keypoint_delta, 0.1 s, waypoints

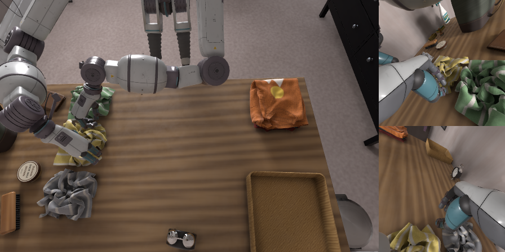R -416 740 236, -2 100 1, 82 2 -57, 33, tips 21 31 153, 30 85 155, 6 84 155. L -465 800 404, -2 100 -3, 61 3 79, 2, tips 21 -49 150, 31 -72 154, 4 -71 154. Base. Camera 1641, -5 91 41, 100 6 0

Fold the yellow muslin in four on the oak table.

R503505498483497507493503506t500499500i500501500m500501500 L501500501517503522475497464t499521502i499485501m500484501 B500501500
